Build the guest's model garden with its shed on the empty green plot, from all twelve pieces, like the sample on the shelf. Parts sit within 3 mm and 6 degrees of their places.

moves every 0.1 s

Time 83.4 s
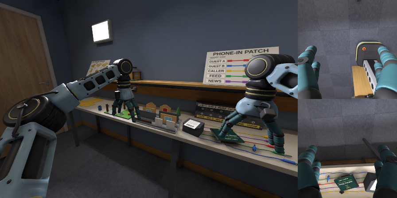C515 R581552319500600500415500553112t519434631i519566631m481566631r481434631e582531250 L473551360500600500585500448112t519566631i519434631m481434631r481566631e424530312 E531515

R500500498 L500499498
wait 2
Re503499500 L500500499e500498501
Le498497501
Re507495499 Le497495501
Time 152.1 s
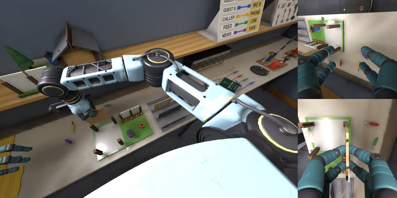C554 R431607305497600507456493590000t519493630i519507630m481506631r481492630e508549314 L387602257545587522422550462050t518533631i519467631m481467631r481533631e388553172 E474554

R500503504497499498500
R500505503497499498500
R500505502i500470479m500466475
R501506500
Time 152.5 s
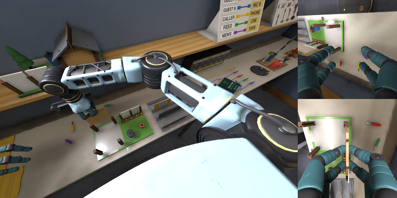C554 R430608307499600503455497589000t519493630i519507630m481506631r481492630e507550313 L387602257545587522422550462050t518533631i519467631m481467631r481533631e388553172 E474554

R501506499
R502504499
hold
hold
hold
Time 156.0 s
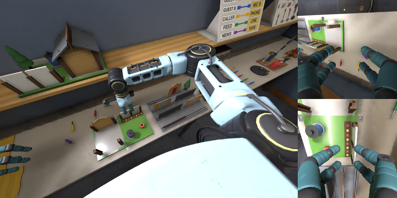C554 R473621321498600503456496590026t519479631i519521631m481521631r481479631e549552329 L387602257545587522422550462050t519533631i519467631m481467631r481533631e388553172 E474554

R567505516
R567505515
R567506515499500498500
R567506516
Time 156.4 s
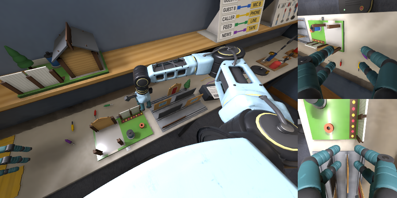C554 R495622327498600503456497590026t519479631i519521631m481521631r481479631e572553326 L387602256545587522422550462050t519533631i519467631m481467631r481533631e388553172 E474554

R567506516
R567506516
R566506517499501499500
R566505517
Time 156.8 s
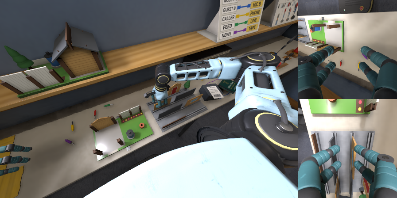C554 R518624333499600502456498590026t519479631i519521631m481521631r481479631e592553316 L387602256545587522422550462050t519533631i519467631m481467631r481533631e387553172 E474554

R566505518
R566505518
R566504518
R566504518
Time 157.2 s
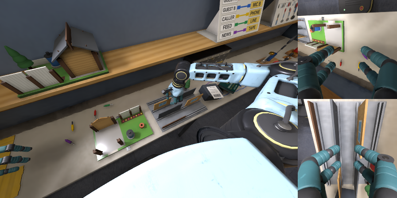C554 R540626340499600501456498590026t519479631i519521631m481521631r481479631e606552303 L386602257545587522422550462050t519533631i519467631m481467631r481533631e387553172 E474554

R566504517
R566504517499500499500
R565505516
R562507515e511501478 Le501500500
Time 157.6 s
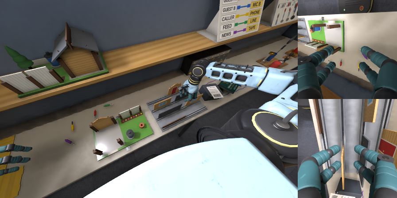C554 R563627346499600500456499590026t519479631i519521631m481521631r481479631e613551291 L386602257545587522422550462050t518533631i519467631m481467631r481533631e387553172 E474554

R550509512
R536510508
R520508503500501499500
hold
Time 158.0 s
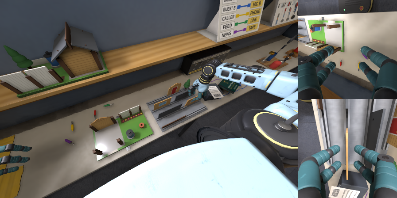C554 R577630349499600500456500590026t519479631i519521631m481521631r481479631e615551287 L386601257545587522422550462050t519533631i519467631m481467631r481533631e387553173 E474554

hold
hold
R500499499
hold
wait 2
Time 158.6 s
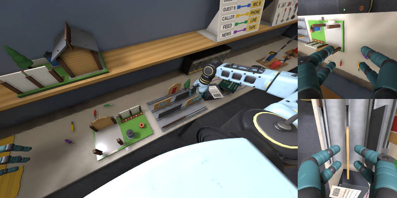C554 R578631349500600500457500590026t519479631i519521631m481521631r481479631e615551287 L386601257545587522422550462050t518533631i519467631m481467631r481533631e387553172 E474554

R499499499
hold
hold
hold
R500507499t500504500i500496500m500495500r500505500
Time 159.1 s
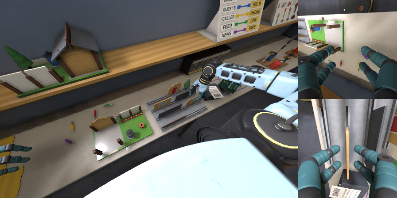C554 R578631349500600500457500590026t519479631i519521631m481521631r481479631e615551287 L386601257545587522422550462050t519533631i519467631m481467631r481533631e387553172 E474554

R500514499
R500519499i500496500m500495500r500505500
R501518499t500504500i500496500m500495500r500505500
R501512499i500496500m500495500r500505500
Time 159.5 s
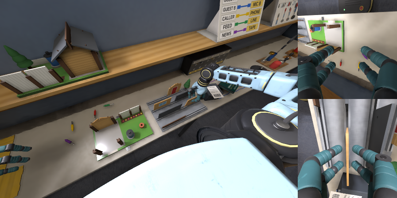C554 R578636349500600500457500590017t519483631i519516631m481515631r481485631e614551289 L386601257545587522422550462050t518533631i519467631m481467631r481533631e387553172 E474554

Rt500504500i500496500m500495500r500505500
Rt500504500i500496500m500495500r500505500
Rt500504500i500496500m500495500r500505500
Rt500504500i500496500m500495500r500505500
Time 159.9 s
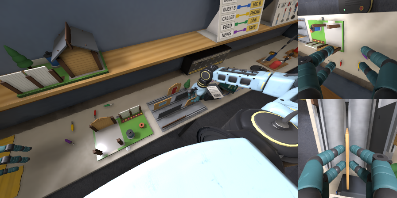C554 R578638349500600500457500590007t519488631i519512631m481510631r481490631e614551289 L386601257545587522422550462050t519533631i519467631m481467631r481533631e387553172 E474554

Rt500504501i500496501m500499500r500501500
Rt500504500i500496500
Rt499500500i500499500m500497499r500503499
Rt500508495i500487493m500483492r500516492
R500499499t500516490i500474484m500471483r500528483
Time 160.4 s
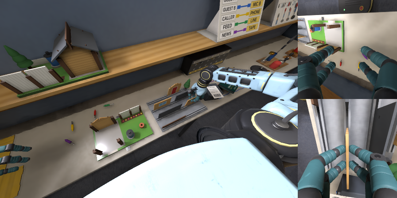C554 R578638349500600500457500590001t518491631i519509631m481509631r481492631e614551289 L386601257545587522422550462050t519533631i519467631m481467631r481533631e387553172 E474554

R500490499t500522487i500467477m500465475r500535476
R500480499501499500500i500469478m500466476
R498469495501496500500r500533477
R493462489500492500500t500520489
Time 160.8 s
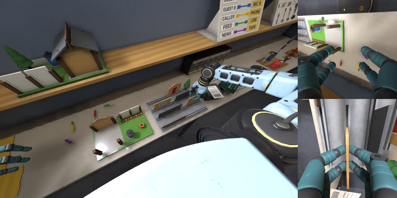C554 R577632349500600501456499590000t518493629i519507630m481508631r481493631e615551287 L386601257545587522422550462050t519533631i519467631m481467631r481533631e387553172 E474554

R483459479500487500500
R472458471500483500500e505501485 Le501500500
R461462467499481500500
R452468467499480500500
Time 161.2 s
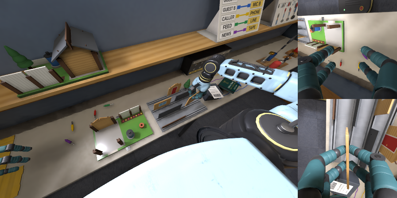C554 R569618341500600501440499580000t518493629i519507630m481508631r481493631e617551282 L386601257545587522422550462050t519533631i519467631m481467631r481533631e387553173 E474554

R446475470499480500500
R441480473499481501500
R438485475499482501500
R436488477499482501500
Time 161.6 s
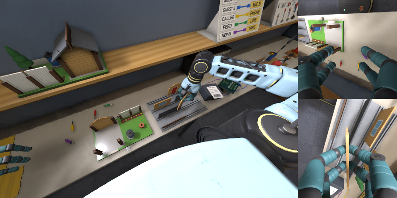C554 R549610331500600501423499564000t518493629i519507630m481508631r481493631e614550290 L386601257545587522422550462050t519533631i519467631m481467631r481533631e387553173 E474554

R436492478499482501500
R435495478499483501500e462497553
R435498477500484501500e456495551 Le499497500
R436499475500484501500e449494549
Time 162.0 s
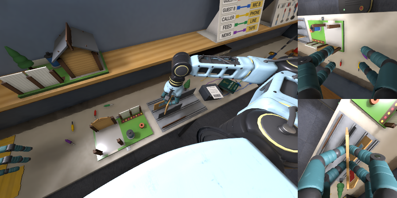C554 R526609324499600500412499547000t518493629i519507630m481508631r481493631e601550308 L386602257545587522422550462050t518533631i519467631m481467631r481533631e387553172 E474554

R438500472500485501500
R439500468499485501500
R440501465499485502500
R441501462500485502500
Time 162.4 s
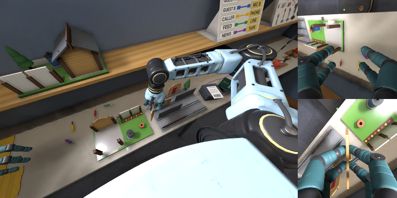C554 R505608314500600500405499530000t518493629i519507630m481508631r481493631e581548323 L387602257545587522422550462050t518533631i519467631m481467631r481533631e387552172 E474554

R443501460500485502500e432499522
R445500458500485501500e429498515 Le500503502
R446500458499484501500e430498509
R446499458499484501500
